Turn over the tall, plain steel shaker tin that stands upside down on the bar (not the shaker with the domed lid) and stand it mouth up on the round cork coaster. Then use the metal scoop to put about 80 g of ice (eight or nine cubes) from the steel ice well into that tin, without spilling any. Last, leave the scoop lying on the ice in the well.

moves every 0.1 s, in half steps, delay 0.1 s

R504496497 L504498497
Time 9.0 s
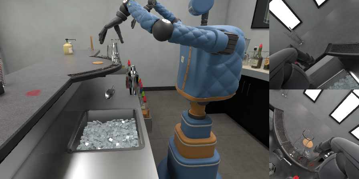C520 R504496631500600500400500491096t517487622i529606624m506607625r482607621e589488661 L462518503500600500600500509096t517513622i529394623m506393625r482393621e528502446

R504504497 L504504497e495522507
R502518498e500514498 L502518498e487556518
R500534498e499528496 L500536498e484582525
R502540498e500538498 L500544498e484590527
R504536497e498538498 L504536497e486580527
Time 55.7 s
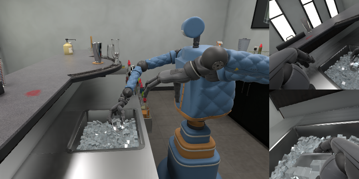C520 R468640480524568431403514480057t513512623i527586625m506584624r485575621e509569582 L523559395480594527595525482096t517513622i529394623m506393625r482393621e629536387

R511530516529494503500
R509530507523496502500e499482458
R510530496517498503500e504510465
R514536486512498502500e511528468
R512532476509498503500e515536465
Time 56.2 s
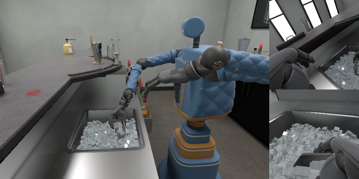C520 R470649480524579444403516480057t513512623i527586625m506584624r485575621e510567573 L523559395480594527595525482096t517513622i529394623m506393625r482393621e629536387

R512532474506500501500e516542465
R510528472e519542466
R511524470e521542468
R515522467498500500500e523542468
R518516463494500499500e525540467
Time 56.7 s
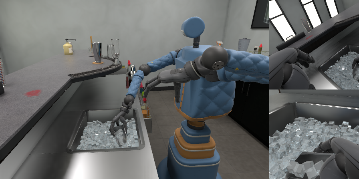C520 R472657471524580445403516480054t514513623i527585625m506582624r485574621e515577565 L523559395480594527595525482096t517513622i529394623m506393625r482393621e629536387

R518512461492500499500e525540469
R517506459488500498500t505535492i498477497m500488498r500497499e526538471
R513500467485500496500e523534480
R512494476481500495500e519532493
R510486486477500494500e513530506
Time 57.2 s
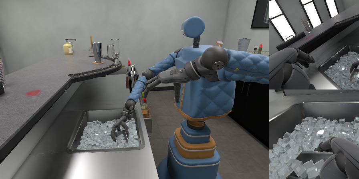C520 R475658462527571435404517478054t513513623i527585625m506581625r485574621e520587560 L523560395480594527595525482096t517513622i529394623m506393625r482393621e629536387

R507478495472500492500e509524515
R502472500470500493500e506520521
R501464504473500494500e501520528
R503452506477500494500e502518534
R502442510479500493500e498514539
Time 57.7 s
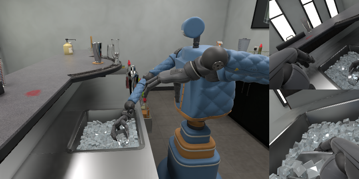C520 R476650461531553421405517474054t513513623i527585625m506581625r485574621e522593567 L523559395480594527595525482096t517513622i529394623m506393625r482393621e629536387

R502434512479500495500e494504539
R502434512479500495500
R502434510479500495500
R503442508479500493500
R503444506474500492500
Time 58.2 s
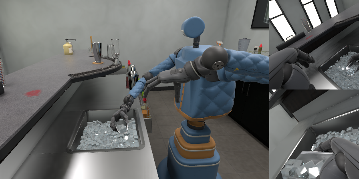C520 R475633462533534412406517471054t513513623i527585625m506581625r485574621e521595576 L523559395480594527595525482096t517513622i529394623m506393625r482393621e629536387

R505450505472500492500
R505452503470500493500
R504452501470500493500
R502456502470500493500
R502460502472500492500e529526477
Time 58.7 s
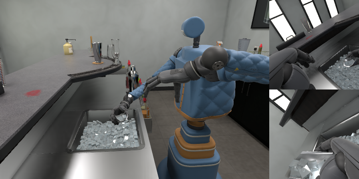C520 R475620463535507407407515466054t513513623i527585625m506581625r485574621e531607575 L523559395480594527595525482096t517513622i529394623m506393625r482393621e629536387

R503466504477500494500e519516483
R503472504483500497500e512508488
R500482502489502498500e505502491
R502490502
R502494502498500500500
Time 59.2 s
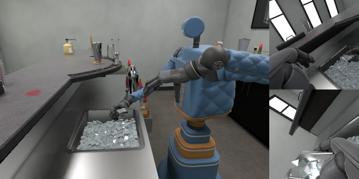C520 R475614463534493406407514465054t513513623i527585625m506581625r485574621e534609573 L523560395480594527595525482096t517513622i529394623m506393625r482393621e629536387

hold
hold
hold
hold
hold
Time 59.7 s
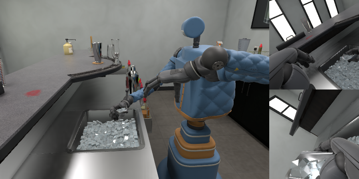C520 R475614463534492406407513465054t513513623i527585625m506581625r485574621e534609572 L523559395480594527595525482096t517513622i529394623m506393625r482393621e629536387

R504494499
hold
hold
hold
R503492504 L502494502
R503484504e494480501 L503484504e497494496
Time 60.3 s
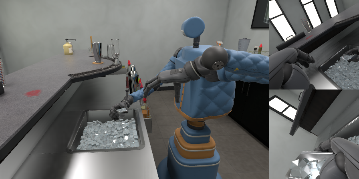C520 R475613462534492406407513465054t513513623i527585625m506581625r485574621e534609573 L523559395480594527595525482096t517513622i529394623m506393625r482393621e629536387

R503472504e494464499 L505472503500500502500e499482496
R503458504e499452494 L505462503e499470496
R503452504e497444494 L504454501e495464495
R502444502e494438499 L502444502e493462493
R500444502e494440499 L503444504e493462493
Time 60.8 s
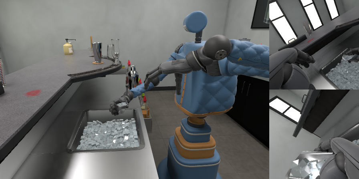C520 R475602462534492406407513465054t513513623i527585625m506581625r485574621e533596573 L523548395479594528595526482096t517513622i529394623m506393625r482393621e629528386

R502452502e497444496 L503452504e495462495
R503456504e501448494 L502456502e495462497
R503456504e501448492 L502456502e495462495
R502454502e501446492 L501456504e495462497
R502454502e501448492 L501456504e495462497
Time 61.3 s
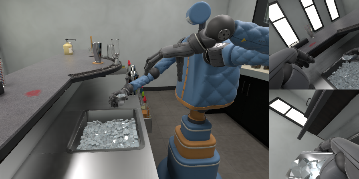C520 R475590462534492406407513465054t513513623i527585625m506581625r485574621e533581573 L523536395480594528595526482096t517513622i529394623m506393625r482393621e629517385

R502460502e502450489 L502460502e495462497
R502460502e502450489 L502460502e497462496
R502454502e499448492 L503456504e495462497
R503454504e499448494 L503456504e495462497
R503456504e503450491 L503458504e495460497
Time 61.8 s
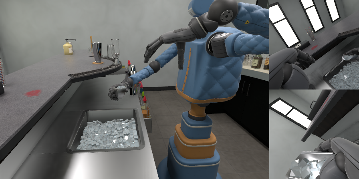C520 R475579462534492406407513465054t513513623i527585625m506581625r485574621e533568572 L523525395480594528595526482096t517513622i529394623m506393625r482393621e629506385

R502456502e504452489 L500456502e495460497
R502456502e504454489 L500454502e493460497
R503460504e504454489 L503460504e496460499
R501468504e507456483 L503470504e500460498
R502480502e505470483 L503480504e498472498
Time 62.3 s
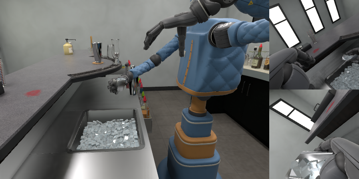C520 R475569463534492406407513465054t513513623i527585625m506581625r485574621e535555569 L523515395479594528595526482096t517513622i529394623m506393625r482393621e629495384

Re502488489 Le496490499
hold
hold
hold
hold
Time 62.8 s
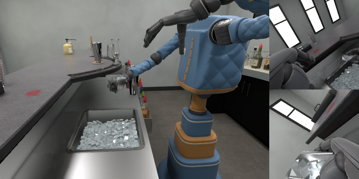C520 R475569462534492406407513465054t513513623i527585625m506581625r485574621e535554569 L523515395480594528595526482096t517513622i529394623m506393625r482393621e629494384

R502484510 L503496504
R499472518502498500500
R497454529
R494436539502498502500e477482555
R494422548504498501500e472470565
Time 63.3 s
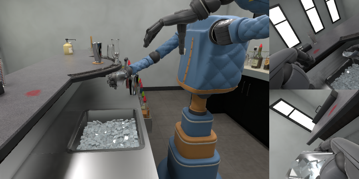C520 R474558469536494407408514464054t513513623i527585625m506581625r485574621e531552578 L522515395480594528595526482096t517513622i529394623m506393625r482393621e629494384

R493412554504498501500e463450573
R491412556504498501500e465442569
R487414559504498501500e472442563
R488416561504500501500
R486420563504502501500
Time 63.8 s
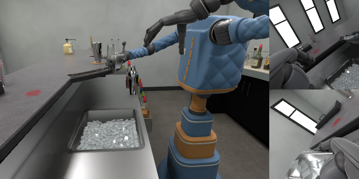C520 R471538483536499407408515464054t513513623i527585625m506581625r485574621e523536598 L522515395480594528595526482096t517513622i529394623m506393625r482393621e629494384

R482422566504504501500
R481424568504506501500
R481426570504506501500
R481430572504506501500
R478434577504510501500
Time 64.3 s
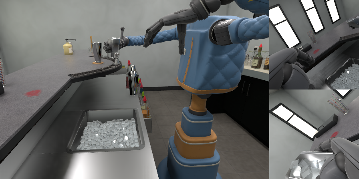C520 R465519501531503405406515470054t513513623i527585625m506581625r485574621e522518615 L522515395479594528595526482096t517513622i529394623m506393625r482393621e629494384

R477438579504512501500e512440549
R477440579504512501500e518442548
R475442581505514503500e519450543
R475446583505514503500e523456543
R473452583504516501500
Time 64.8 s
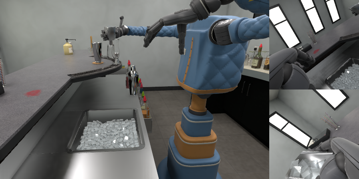C520 R456502525517508402402515485054t513513623i527585625m506581625r485574621e527503629 L523515395480594528595526482096t517513622i529394623m506393625r482393621e629494384

R474454585504518501500
R474458587506518501500
R472462590507520503500
R472468590507522503500
R473472592504522501500
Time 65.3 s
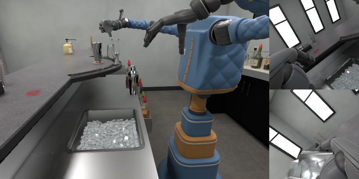C520 R447493549497513401401514504054t513513623i527585625m506581625r485574621e536494639 L523514395479594528595526482096t517513622i529394623m506393625r482393621e629494384

R473476592504522501500e526474524
R473482594506524501500
R473484594507526503500
R475492593506526501500
R475496593506526501500
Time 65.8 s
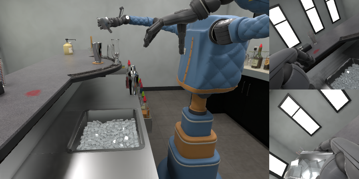C520 R439490572477518404404512526054t513513623i527585625m506581625r485574621e544487645 L523514395479594528595526482096t517513622i529394623m506393625r482393621e629493384

R477502593506526501500
R479506591506526501500e520480509
R480512590506526501500e519476507
R482518590506526501500
R484524590506526501500
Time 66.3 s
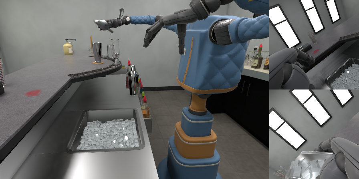C520 R431495600452523416415509551054t513513623i527585625m506581625r485574621e550482649 L522514395479594528595526482096t517513622i529394623m506393625r482393621e629493384

R486530585506526501500e510480498
R492524564504520501500e503478493
R497518541502512500500e502494498
R499514531502510500500e499520508
R499516533502512500500
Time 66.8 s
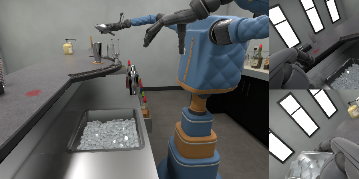C520 R428501614440526424423507563054t513513623i527585625m506581625r485574621e552481650 L522514395480594528595526482096t517513622i529394623m506393625r482393621e629494384

R498518539502512502500
R499532555504516501500
R499544569506520499500
R501548569508520499500
R504542558510518496500
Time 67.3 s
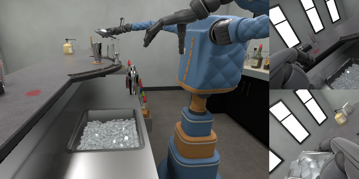C520 R427512630429529435433504574054t513513623i527585625m506581625r485574621e554494654 L522514395479594528595526482096t517513622i529394623m506393625r482393621e629494384

R505532542513512492500
R506518523516506489500
R508510511518504487500
R509506503518502485500
R508504501518502485500
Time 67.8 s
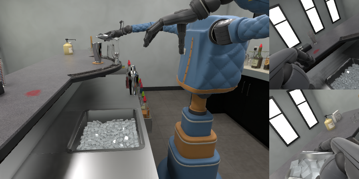C520 R428519637429545446439499579054t513513623i527585625m506581625r485574621e554493654 L522514395479594527595526482096t517513622i529394623m506393625r482393621e629494384

R506502501516502487500e495494495
R506502501511500490500
R506502501507500493500
hold
hold
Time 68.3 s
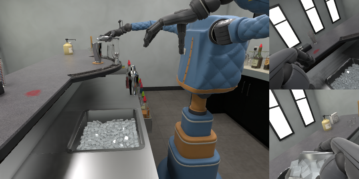C520 R429520637433556451439497579054t513513623i527585625m506581625r485574621e553491654 L522514395480594528595526482096t517513622i529394623m506393625r482393621e629494384

hold
hold
hold
R502496500
hold
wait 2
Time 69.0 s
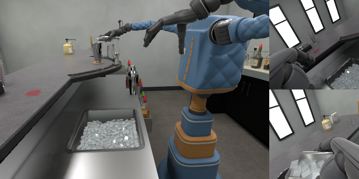C520 R428520637433556451439497579054t513513623i527585625m506581625r485574621e553491653 L522514395479594528595526482096t517513622i529394623m506393625r482393621e629494384

R504496499502500498500
R504494497503500495500
R501492496509500490500
R501492494512500486500
R501488492514498484500
R501488492515500483500
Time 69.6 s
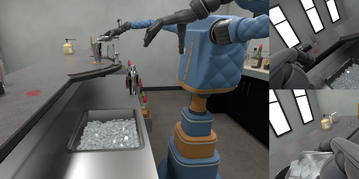C520 R428519636439566455439497579054t513513623i527585625m506581625r485574621e550488651 L522514395479594527595526482096t517513622i529394623m506393625r482393621e629494384

R501488492517500481500
R501488492517500481500e474488476
R500490490515500483500
R499492492514500484500
R497488494512500486500
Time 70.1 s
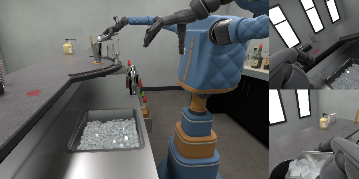C520 R428518634451580465438496578054t513513623i527585625m506581625r485574621e544484645 L522514395480594528595526482096t517513622i529394623m506393625r482393621e629494384

R497490494510500488500
R497492496511500490500
R497492496511500490500
R497492494510500488500
R497492494508500489500
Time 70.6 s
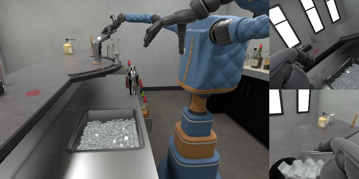C520 R427517633462589475437495578054t513513623i527585625m506581625r485574621e539481638 L523514395479594527595526482096t517513622i529394623m506393625r482393621e629494384

R497492494509500490500
R497494496509500490500
R497494496511500490500
R497494494510500488500
R495494493508500489500
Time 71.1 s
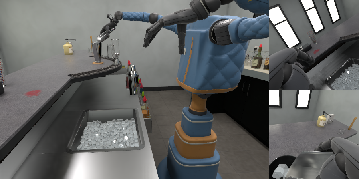C520 R425516632470594482437495577054t513513623i527585625m506581625r485574621e534480631 L523514395479594527595526482096t517513622i529394623m506393625r482393621e629494384

R495492495509500490500
R497494496511500490500
R497494494509500490500
R497494494509500490500
R497494496507500493500
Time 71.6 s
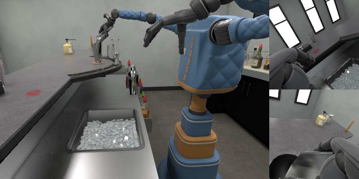C520 R423515630480598490436495577054t513513623i527585625m506581625r485574621e528480621 L522514395479594528595526482096t517513622i529394623m506393625r482393621e629494384

R500496498505500495500
hold
hold
hold
hold
